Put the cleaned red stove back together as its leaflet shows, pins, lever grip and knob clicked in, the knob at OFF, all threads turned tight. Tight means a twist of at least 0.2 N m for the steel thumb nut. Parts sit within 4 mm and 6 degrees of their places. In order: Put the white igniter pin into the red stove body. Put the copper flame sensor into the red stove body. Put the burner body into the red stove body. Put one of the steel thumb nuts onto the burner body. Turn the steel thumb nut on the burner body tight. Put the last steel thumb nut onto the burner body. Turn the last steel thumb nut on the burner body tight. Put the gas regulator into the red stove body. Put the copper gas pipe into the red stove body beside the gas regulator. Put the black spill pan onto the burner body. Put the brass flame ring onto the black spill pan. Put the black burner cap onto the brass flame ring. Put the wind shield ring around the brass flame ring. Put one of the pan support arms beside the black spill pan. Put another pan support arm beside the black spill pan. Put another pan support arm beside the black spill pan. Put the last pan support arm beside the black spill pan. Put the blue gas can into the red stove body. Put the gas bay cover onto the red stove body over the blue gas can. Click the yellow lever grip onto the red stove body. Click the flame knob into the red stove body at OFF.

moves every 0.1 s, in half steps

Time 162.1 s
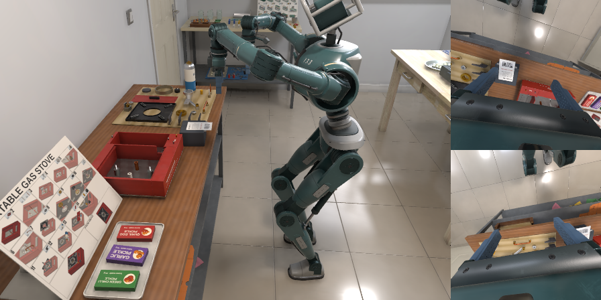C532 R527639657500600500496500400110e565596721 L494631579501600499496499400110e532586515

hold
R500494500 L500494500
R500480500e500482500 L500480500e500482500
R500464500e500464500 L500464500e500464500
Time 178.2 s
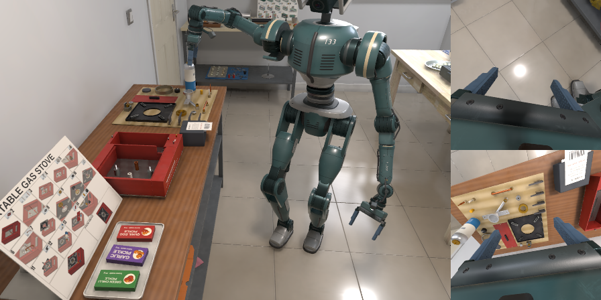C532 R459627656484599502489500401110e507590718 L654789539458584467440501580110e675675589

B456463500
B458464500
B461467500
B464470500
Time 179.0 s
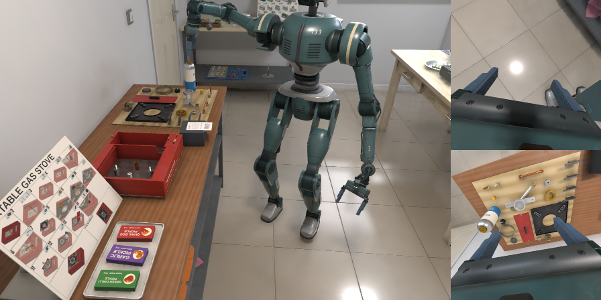C532 R455627694484599502489500401110e502590755 L649789577458584467440501580110e670675627

hold
hold
hold
hold
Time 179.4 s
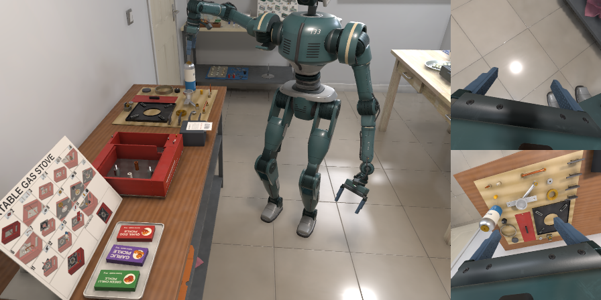C532 R455627696484599502489500401110e502590757 L649789578458584467440501580110e670675628

hold
hold
hold
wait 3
E498501
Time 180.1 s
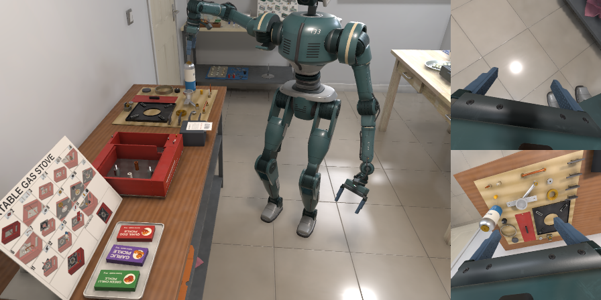C532 R455627696484599502489500401110e502590757 L649789578458584467440501580110e670675628

E481507
E452519
E418532
E394541
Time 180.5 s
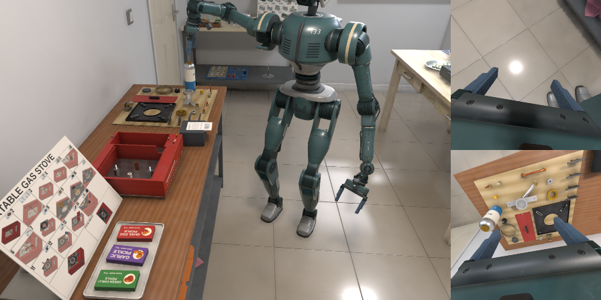C532 R455627696484599502489500401110e502590757 L649789578458584467440501580110e670675628

E387543
E401538
E433526
hold
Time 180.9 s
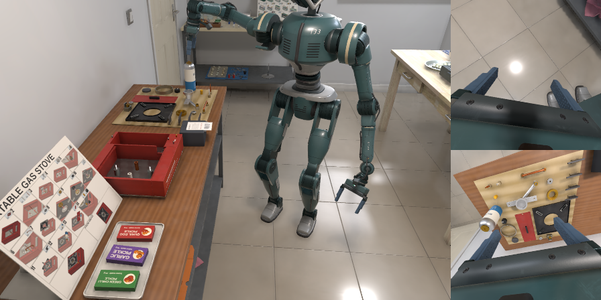C532 R455627696484599502489500401110e502590757 L649789578458584467440501580110e670675628

hold
hold
hold
hold
hold
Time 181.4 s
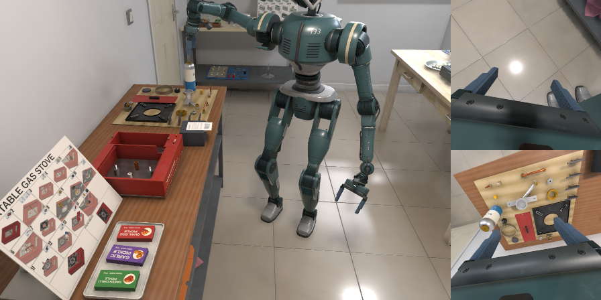C532 R455627696484599502489500401110e502590757 L649789578458584467440501580110e670675628

R501504504500500510460
R504514511500500516460
R517542523499500504460
R530572532499500487460
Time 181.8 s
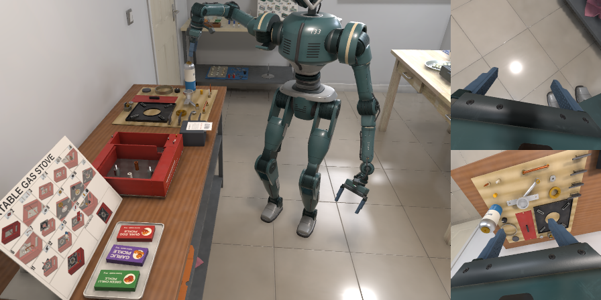C532 R456631698479598502489500401089e507589761 L649789578458584467440501580110e670675628

R537588537499500479460
R538592540498500481460
R536590539499500487460e537500519
R534590539500500492463e533502516
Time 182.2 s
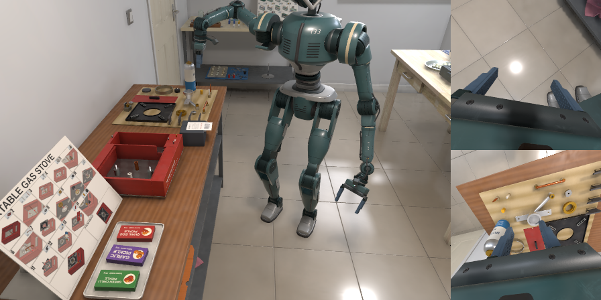C532 R463650706491600501489500401053e515588765 L649789578458584467440501580110e670675628

R532590538500500492500e529502515
R532590538500500492500
R532588538499500494500
R533586536499500494500
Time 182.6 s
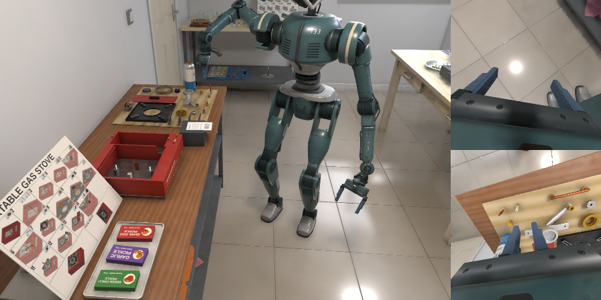C532 R471671715497600501489500401025e520588767 L649789578458584467440501580110e670675628

R529576533499500494500
R525562526499500496500e503508503
R513536515499500498500
hold
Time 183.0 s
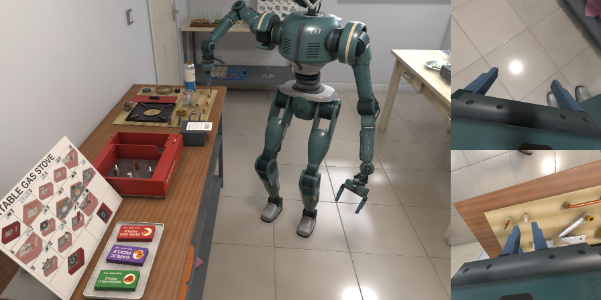C532 R475682720500600500489500401025e521589767 L649789578458584467440501580110e670675628

R500500500
hold
hold
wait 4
R500520502
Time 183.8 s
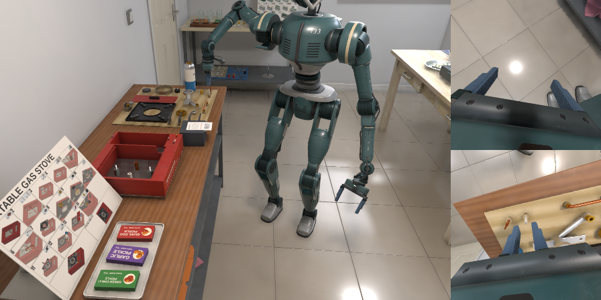C532 R475682720500600500489500401025e521589767 L649789578458584467440501580110e670675628

R500540502500500498500
R498550500
R498550500
R500540500
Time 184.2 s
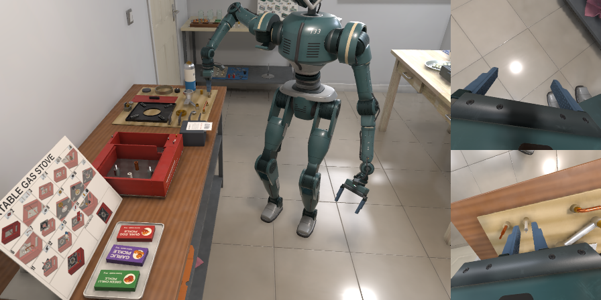C532 R475692720501600500489500401025e515591765 L649789578458584467440501580110e670675628

R500528500e487512495
R500514500e496510499
hold
hold
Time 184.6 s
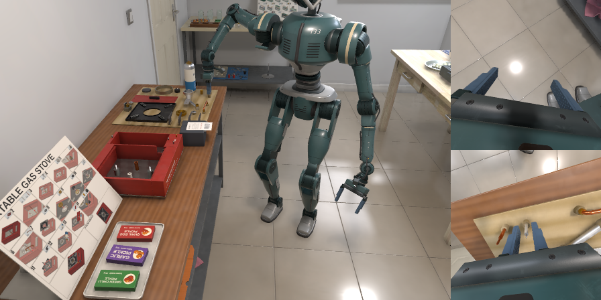C532 R475695720501600500489500401025e514593765 L649789578458584467440501580110e670675628

R500500500500500500476
hold
hold
hold
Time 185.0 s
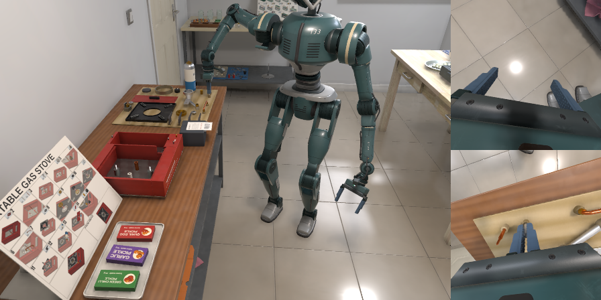C532 R475695720501600500489500401006e514593765 L649789578458584467440501580110e670675628

hold
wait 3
R500480500
R499462496
R496458472
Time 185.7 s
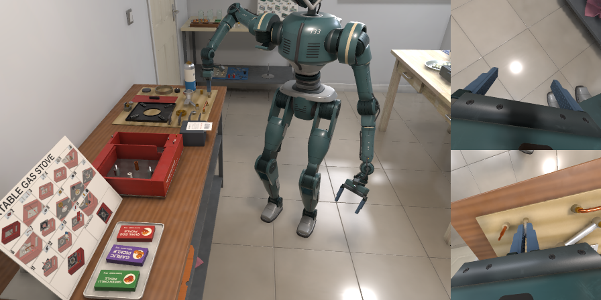C532 R475691720501600500489500401006e515592766 L649789578458584467440501580110e670675628

R488464446
R483470422e457520480
R480474409
R480474401
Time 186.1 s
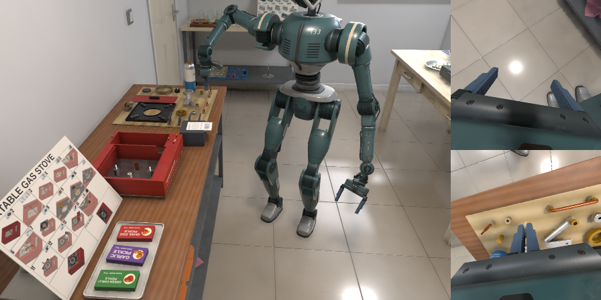C532 R472685708501600500489500401006e508594762 L649789578458584467440501580110e670675629

R480474401
R480476401
R478476402
R478476400
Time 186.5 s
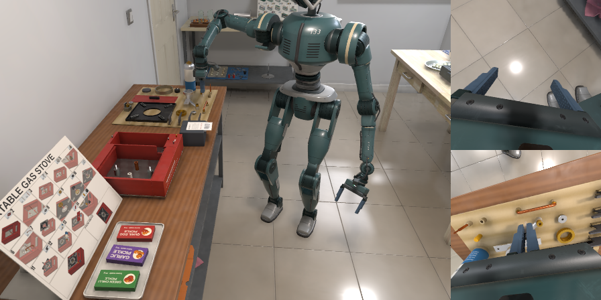C532 R468679684501600500489500401006e493599751 L649789578458584467440501580110e670675629

R480478401
R480478401500498502500
R479476403
R479476403
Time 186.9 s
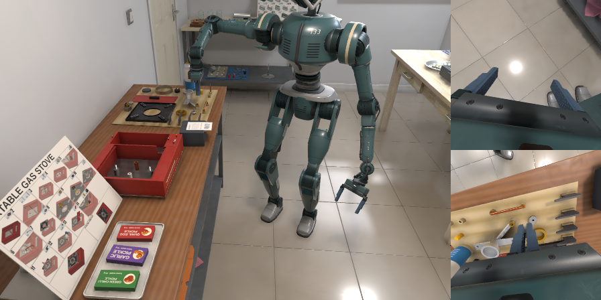C532 R464675666500600500490500401006e481603735 L649789578458584467440501580110e670675629

R479478403
R483480414e465506422
R485484433e477498439
R490490463
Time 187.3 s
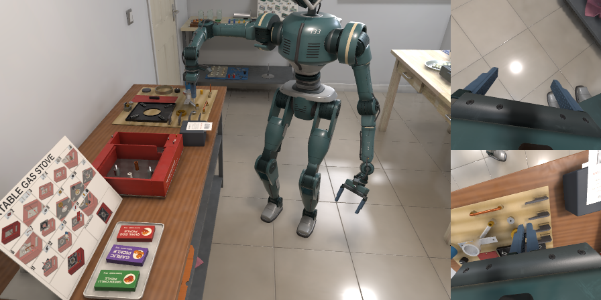C532 R460670646500600500490500401006e474605719 L649789578458584467440501580110e670675628

R499498487
hold
hold
B501500500
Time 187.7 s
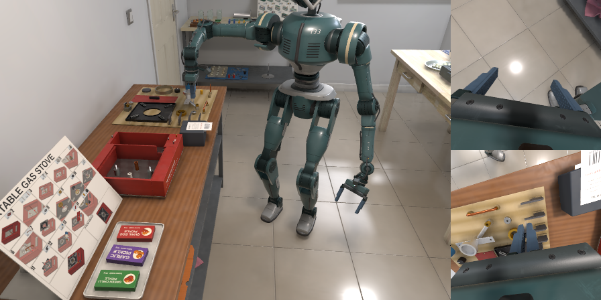C532 R460670644500600500490500400006e474605718 L649789578458584467440501580110e670675628

B506501500
B515502500
B526503500
B537504500
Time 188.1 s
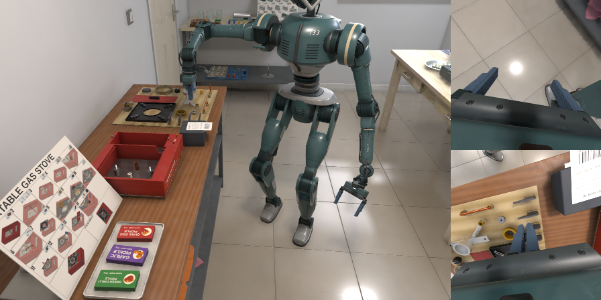C532 R457669637500600500490500400006e471605713 L646789572458584467440501580110e668675623

B546504500
B554505500
B560506500
B565507500
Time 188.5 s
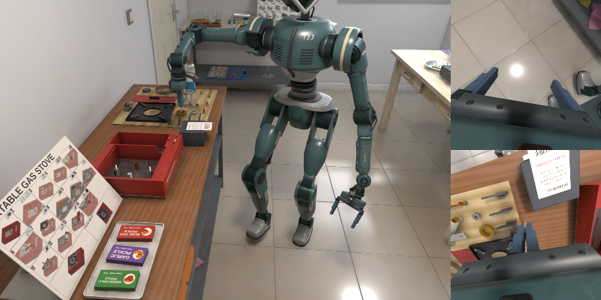C532 R446670617500600500490500400006e461605693 L635789551458584467440501580110e658675604

B568507500
B569507500
B568507500
B566507500
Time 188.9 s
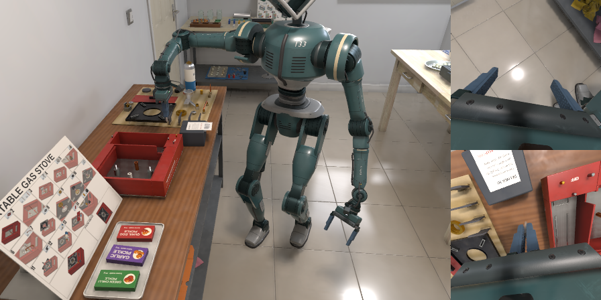C532 R434670594500600500490500400006e448605667 L623789528458584467440501580110e644675578

B561506500
B555505500
B546505500
B537504500
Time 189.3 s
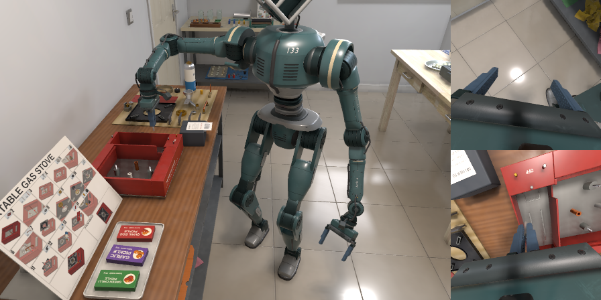C532 R422670571500600500490500400006e437605646 L611790505458585467440501580110e634675557

B528503500
B518502500
hold
hold
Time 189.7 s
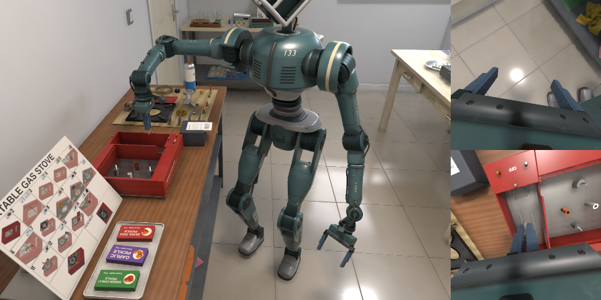C532 R420670565500600500490500400006e433605639 L609790499458585467440501580110e630675549

hold
hold
hold
hold
hold
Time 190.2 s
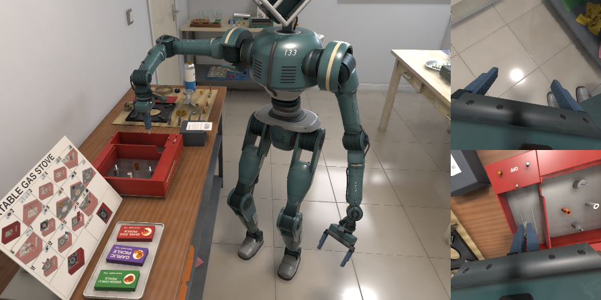C532 R420670565500600500490500400006e434605639 L609789499458584467440501580110e630675550

hold
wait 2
R492502463
R484506427
R478510400
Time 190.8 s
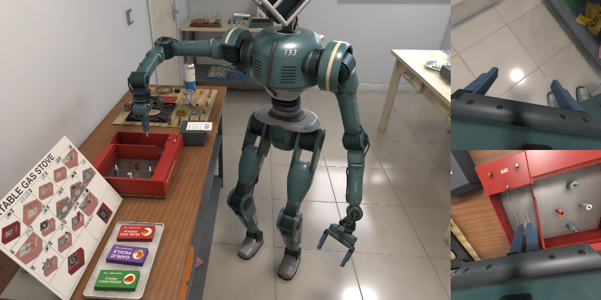C532 R419670560500600500490500400006e432606632 L609789499458584467440501580110e630675550

R475512394500498502500
R476518392
R474524389e507512382
R474528391e516510378
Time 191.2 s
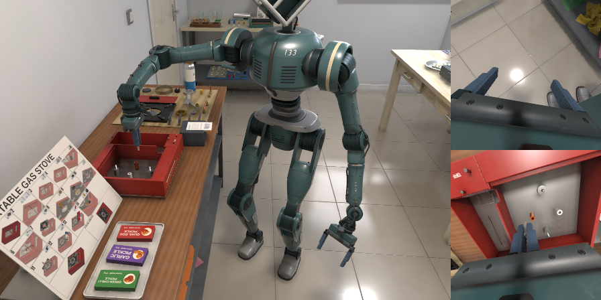C532 R413674535501600500491501400006e431609608 L609789499458585467440501580110e630675549

R475528394
R480534411500498502500
R485536433
R490524463
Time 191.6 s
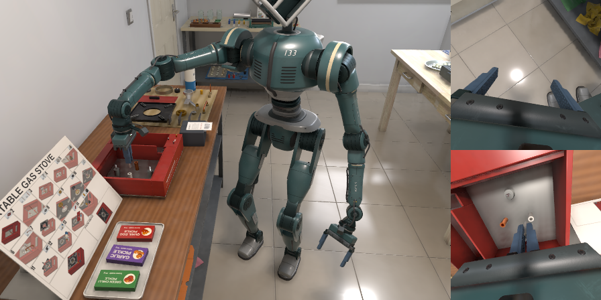C532 R410681516500600501492501400006e438613585 L609790499458585467440501580110e630675550

hold
hold
hold
hold
hold
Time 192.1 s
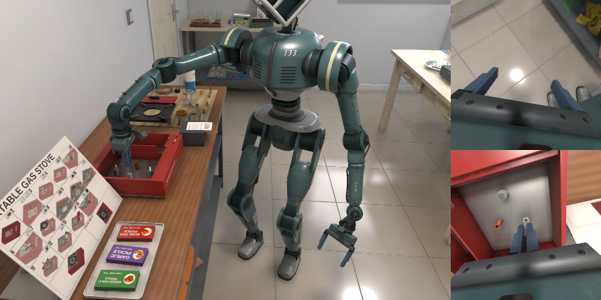C532 R409682515500600500492500400006e439614583 L609789499458584467440501580110e630675550

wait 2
R500510500
R500520500499500498500
R500522500
R500518500
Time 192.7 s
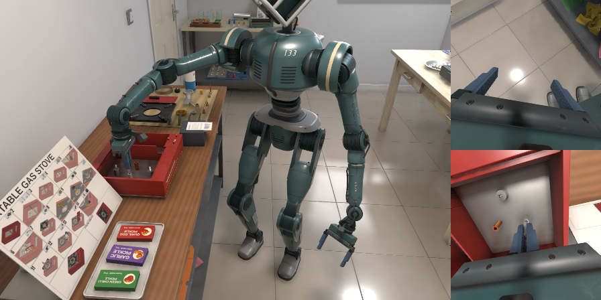C532 R409685515501600499492500400006e439615583 L609789499458584467440501580110e630675550

R502512499
hold
hold
hold
R500512500
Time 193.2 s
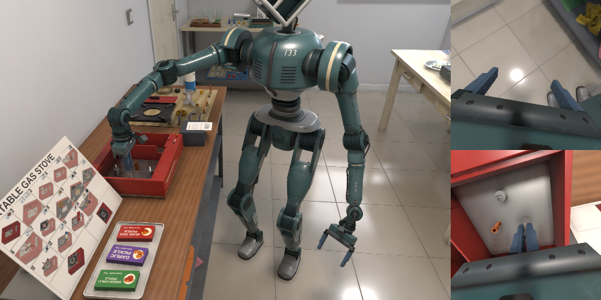C532 R409686515501600499492500400006e440616582 L609789499458584467440501580110e630675550

R500522500
R500530500
R500530500
R500524500
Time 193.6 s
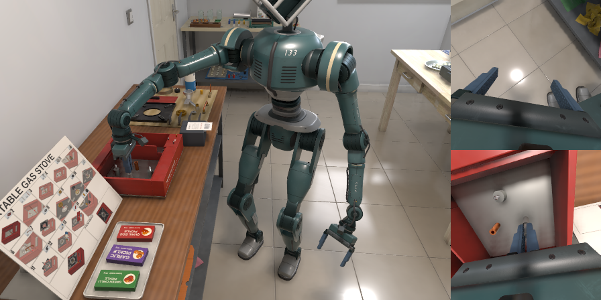C532 R409688515501600499492499400006e440617581 L609789499458584467440501580110e630675550

hold
hold
R500510500
R500498500
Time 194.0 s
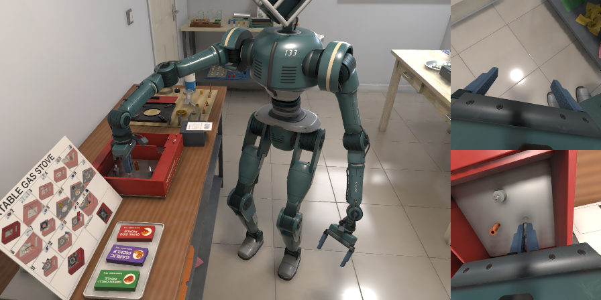C532 R409688515501600500492500400006e440617581 L609790499458584467440501580110e630675550

R500496500
hold
hold
R500496500500500500510
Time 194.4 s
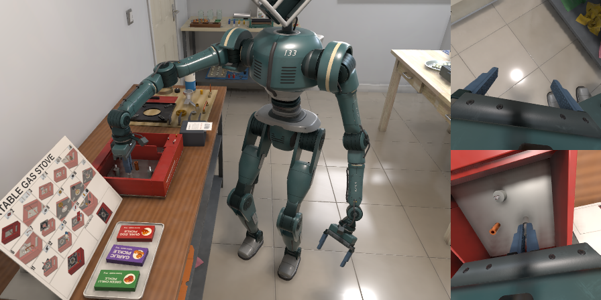C532 R409688515501600500492500400006e440617582 L609789499458584467440501580110e631675550

hold
hold
hold
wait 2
R500482500
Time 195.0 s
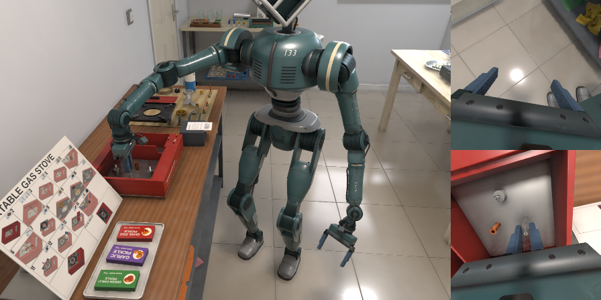C532 R409688515501600500492500400016e440617582 L609789499458584467440501580110e630675550

R500466500
R500456500
R500456500500500500509
R500456500e494474507
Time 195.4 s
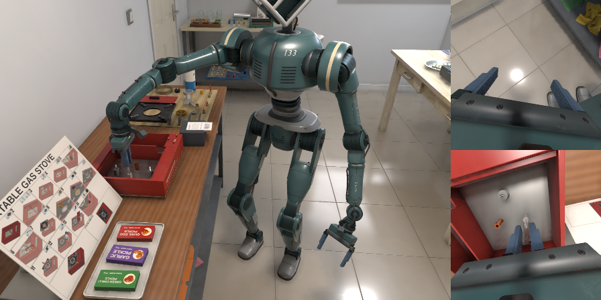C532 R409680515501600500492500400021e439613583 L609789499458584467440501580110e630675550

R500456500500502500500e494472507
R500472500
hold
hold
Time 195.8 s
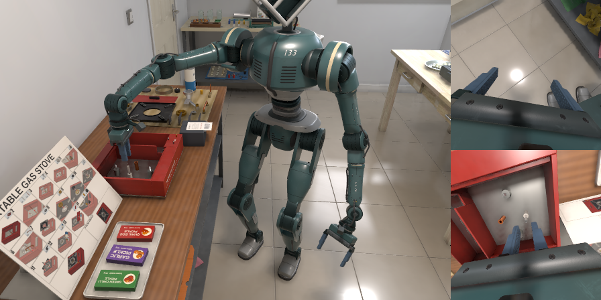C532 R409674515501600500491500400025e438610584 L609789499458584467440501580110e630675550

R500500500 B499500500
B496499500
B492496500
B486494500
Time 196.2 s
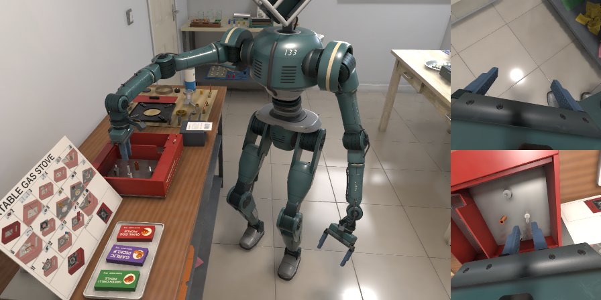C532 R409674516501600500491500400025e438610586 L609790501458584467440501580110e631675551

B479491500
B472489500
B467486500
B462484500
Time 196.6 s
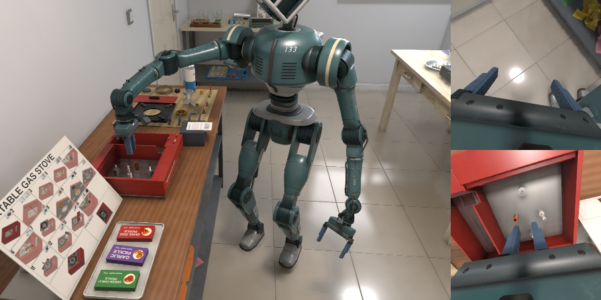C532 R411674528501600500491500400025e440610597 L611790513458584467440501580110e633675563

B457482500
B452480500
B448478501
B444476501
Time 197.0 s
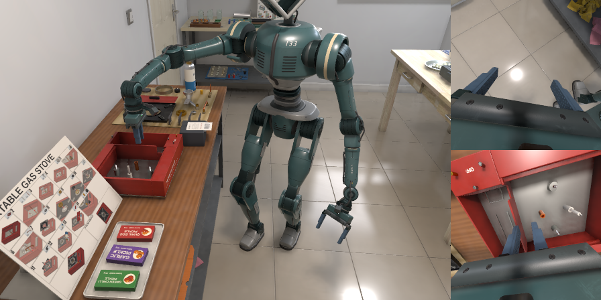C532 R415674549501600500491500400025e444610618 L615790534458584467440501580110e636675584

B440475500
B437473500
B435472500
B433472500
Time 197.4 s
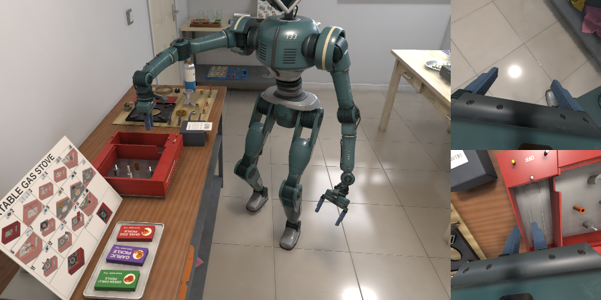C532 R420674577501600500491500400025e449610646 L620789562458584467439501580110e641675612

B432472500
B431471500
B430471501
B431471501
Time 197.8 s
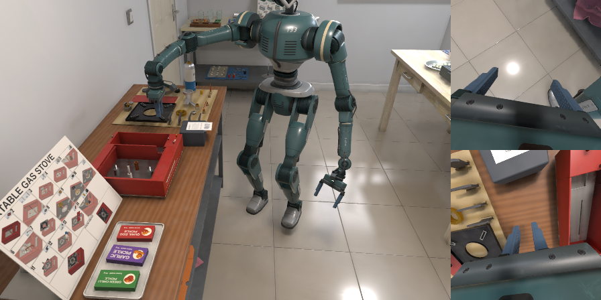C532 R426674608501600500491500400025e454610677 L625789593458584467439501580110e647675643

B432471500
B434472500
B435473500
B438474500
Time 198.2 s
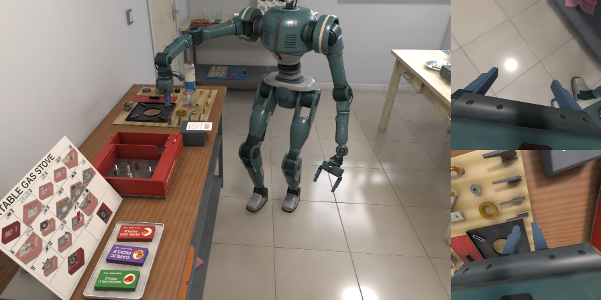C532 R431674638501600500491500400025e460610707 L631789623458584467439501580110e652675673

B441475500
B444476500
B448478500
B453480500
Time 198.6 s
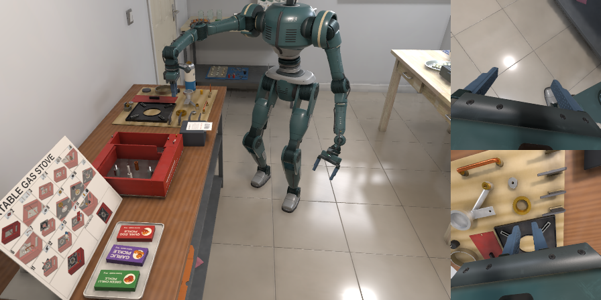C532 R435674661501600500491500400025e464610733 L635789646458584467439501580110e656675699

B458482501
B463485501
B468487500
B474489500
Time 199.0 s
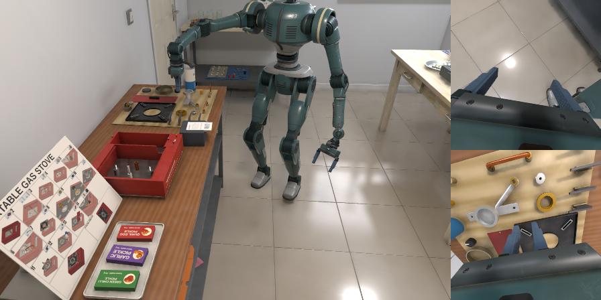C532 R439674681501600500491500400025e467610750 L638789666458584467439501579110e660675716

B480491500
B486494500
B492497500
hold
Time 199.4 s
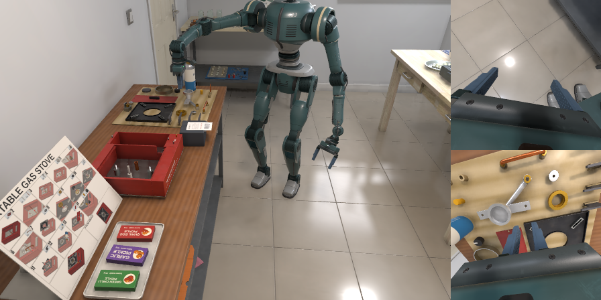C532 R440674687501600499491500400025e468610757 L639789673458584467439501579110e661675723

hold
hold
hold
hold
hold
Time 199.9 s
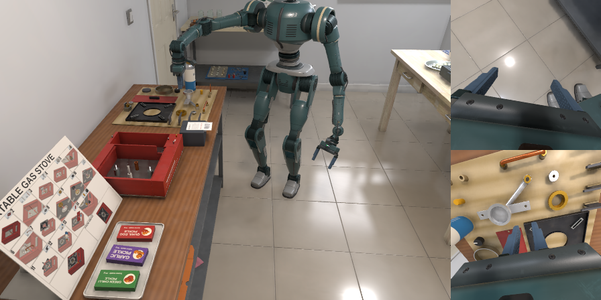C532 R440674687501600500491500400025e468610757 L640789673458584467439501579110e661675723

hold
hold
R521504524
R541508551
R557512571500502500500
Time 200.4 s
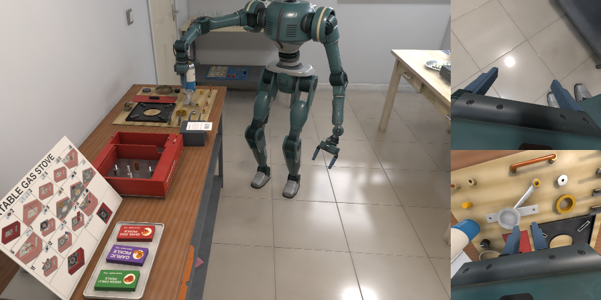C532 R445675694500600499491500400025e465610764 L640789673458584467439501579110e661675723

R564512577
R567514580e482498592
R567512580e488492586
R567514580
